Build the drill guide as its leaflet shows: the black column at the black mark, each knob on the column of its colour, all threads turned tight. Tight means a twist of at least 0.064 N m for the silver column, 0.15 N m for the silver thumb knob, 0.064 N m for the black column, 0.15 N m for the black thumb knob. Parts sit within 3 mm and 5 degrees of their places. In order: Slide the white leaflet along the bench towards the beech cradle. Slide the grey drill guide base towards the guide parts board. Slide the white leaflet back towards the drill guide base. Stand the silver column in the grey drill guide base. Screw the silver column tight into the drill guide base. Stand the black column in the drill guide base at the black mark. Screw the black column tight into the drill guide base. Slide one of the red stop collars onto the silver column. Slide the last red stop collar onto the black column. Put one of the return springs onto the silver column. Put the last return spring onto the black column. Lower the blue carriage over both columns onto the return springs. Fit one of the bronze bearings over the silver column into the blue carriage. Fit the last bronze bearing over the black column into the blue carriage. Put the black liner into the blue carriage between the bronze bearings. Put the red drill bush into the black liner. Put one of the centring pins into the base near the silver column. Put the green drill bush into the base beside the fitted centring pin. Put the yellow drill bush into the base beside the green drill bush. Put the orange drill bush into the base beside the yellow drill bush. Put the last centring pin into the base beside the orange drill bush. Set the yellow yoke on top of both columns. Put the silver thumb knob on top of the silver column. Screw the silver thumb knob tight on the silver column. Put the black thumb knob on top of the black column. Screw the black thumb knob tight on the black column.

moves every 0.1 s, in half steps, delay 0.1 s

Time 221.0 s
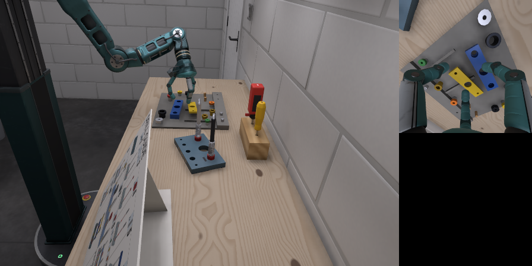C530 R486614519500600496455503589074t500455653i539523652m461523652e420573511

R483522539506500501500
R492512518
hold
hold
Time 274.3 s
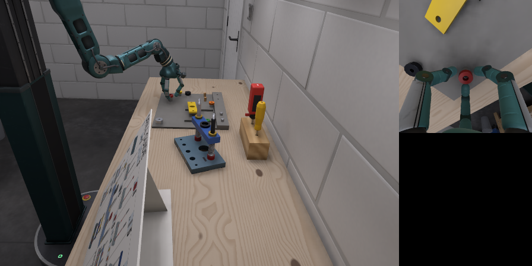C530 R468627557500600500405500468039t500472653i524514652m476514653e401579509

Rt500505500i496498500m505497500
Rt500505500i496498500m505497500
Rt500505500i496498500m505497500
Rt500505500i496498500m505497499
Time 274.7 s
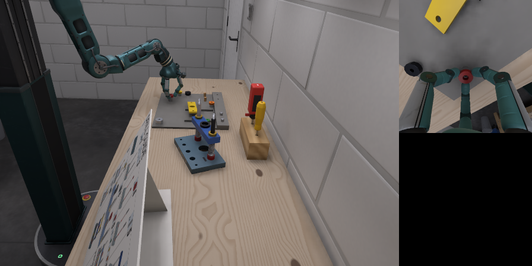C530 R468627557500600500405500468026t500479653i519511653m482511653e401579509

Rt500502499i497498499m504498498
Rt500506497i492495496m509495495
Rt500510495i487493493m514492492
Rt500511495i487492493m515491492
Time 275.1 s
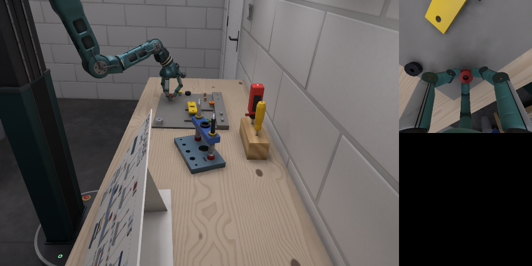C530 R468627557500600500405500468024t500480653i518511652m483510653e401579509

R500492498500502500500t500507497i491495496m510494495
R503478495500504500500i492495496
R512466481500510500500
R525460457502522500500
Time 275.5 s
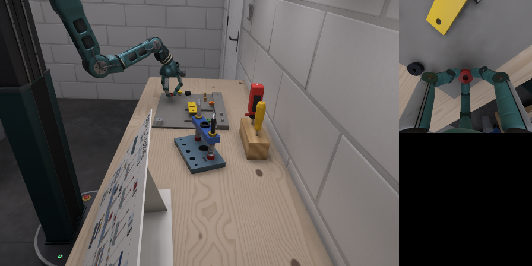C530 R468624556500600500404500470024t500480653i518510652m483510652e401579509

R535458432502536500500t500509496i490494495m511494495
R547454413502546500500t500510496i489493495m512493494
R554450405502552500500t500511495i488493494m513492493
R555448403501554498500
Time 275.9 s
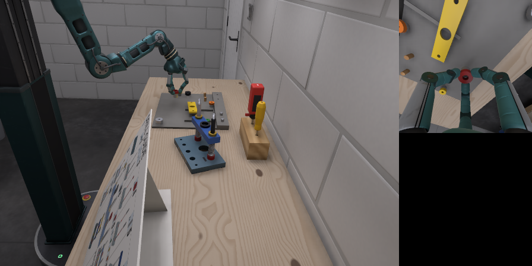C530 R478613538501600503400501504024t500480652i518510652m483510652e406578507

R553448401501552498500
R553448401502552500500
R555448401500554500500
R555450403500554498500
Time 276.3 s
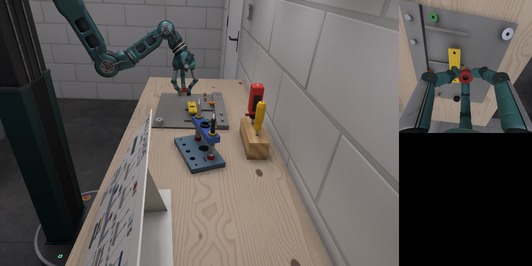C530 R490602516503600504410501543023t500480652i518510652m483510652e416575505

R555450403501552498500
R555448401502552500500
R553448401502552500500
R551448402501552498500
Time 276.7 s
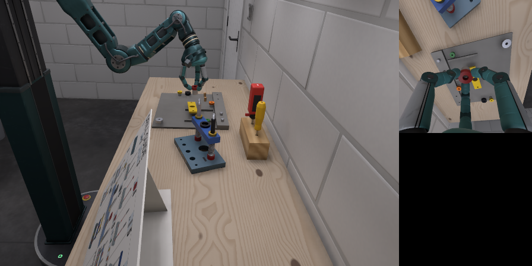C530 R500592497505600504430500571023t500480652i518510652m483510652e427570501

R546452401500552500500
R539454396500554502500
R527460391499554502500
R514468384497552505500
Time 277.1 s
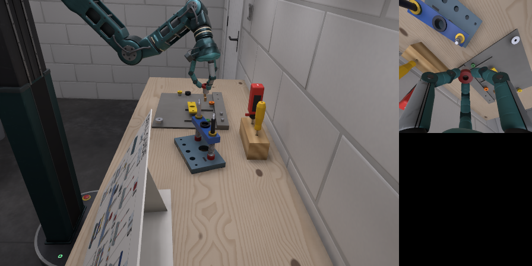C530 R510581472506600503468499595023t500480652i518510652m483510652e444557491

R500484389497548507500
R495504402498542509500
R494532430497532507500
R496558458499518502500
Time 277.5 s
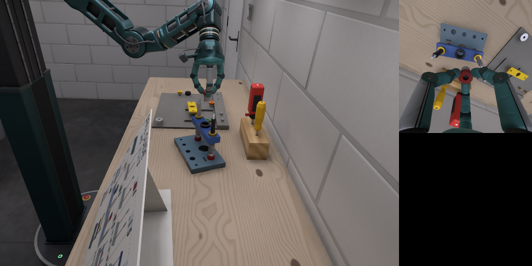C530 R510582451501600501499499600023t500480652i518510652m483510652e450550481

R497566480498508500500
R499552494
R500532500
R500512502500500500500
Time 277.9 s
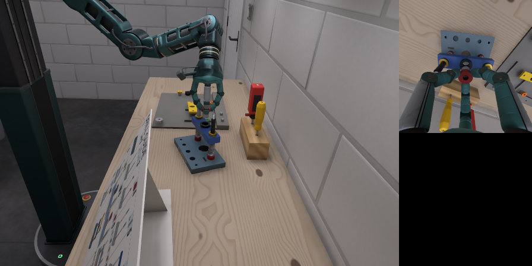C530 R509593448500600500503500600023t500480652i518510652m483510652e448552480

Ri488492494m513492494
hold
R500500500
hold
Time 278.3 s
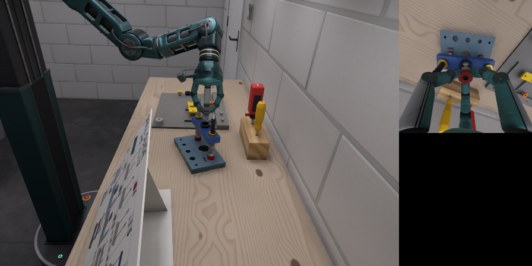C530 R510594448500600500503500600023t500480652i518510652m483510653e448552480

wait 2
R500500500
R498506500i488492494m513492493
R498510500i488492494m513492493
R498510500i488492494m513491493
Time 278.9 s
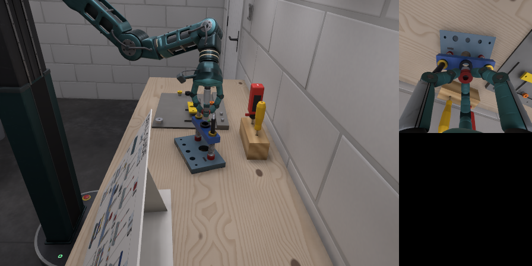C530 R509595448500600500503500600023t500480652i518510652m483510653e447552480

R500510500i488492494m512491493
R500510500i488492494m512491493
R500510500i488492494m512491493
R498510500i488492494m512492494
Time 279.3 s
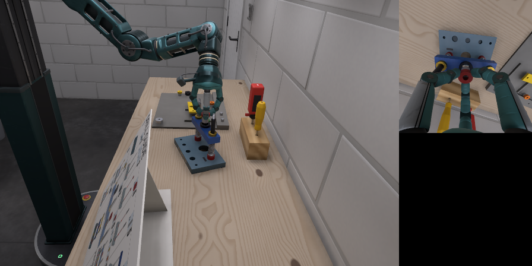C530 R509598448500600500503500600023t500480652i518510652m483510652e447553481

R498510500i488491494m512492494
R500510500i488491494m512491494
R500510500i488491494m512491494
R500498500i488491494m512491493
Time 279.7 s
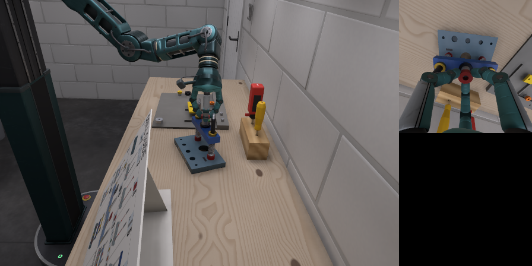C530 R509599448500600500503500600023t500480652i518510652m483510653e447553481

Ri488491494m513491493
Ri489491494m513491493
Ri488491494m512491493
Ri488491494m512491493
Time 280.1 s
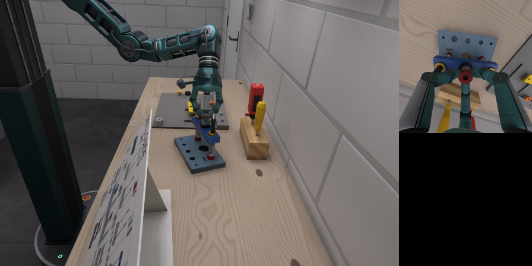C530 R509599448500600500503500600023t500480652i518510652m483510653e447553481

Ri488491494m512491493
R500500500500502498500i489491493m512491493
R500500502502502491500i488491493m512491493
R500500502507500488500i489491493m512491493
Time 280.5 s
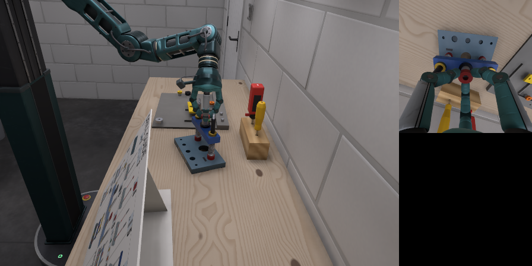C530 R509599448501600500503500600023t500480652i518510652m483510652e446553481

R500500500510500498500i489491494m512491493
R498500500509500510500i489491494m512491493
R498500500504500516500i489491494m512491493
R498500500495500515500i489491494m512491493
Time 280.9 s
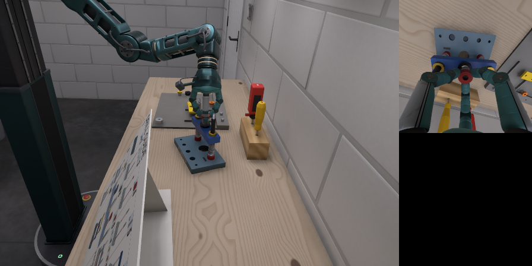C530 R509599448500600506504494600023t500480652i518510652m483510652e446553479

R498500500486500511500i489491494m512491494
R498500499482500504500i489491494m512491494
R498500499485498495500t500511495i489491494m512491494
R500502498489498488500i489491494m512491494
